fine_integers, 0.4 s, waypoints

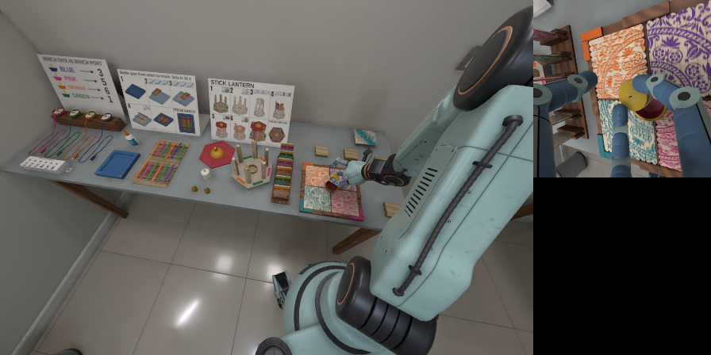R 377 -196 102, 56 22 -80, -74 -31 -60, 38, tips 0 -36 147, 20 9 149, -21 9 149. Base. Camera 39 193 725, 53 -13 -84, -24 -97 0
37675,-19610,10212,-21356,14316,-4890,3778,0,-3607,14677,1995,926,14898,-2061,930,14919,0,0,0

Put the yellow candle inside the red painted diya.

35802,-18838,9003,-21353,14175,-4727,2319,0,-3632,14652,1044,740,14565,-1167,772,14657,3,10,2
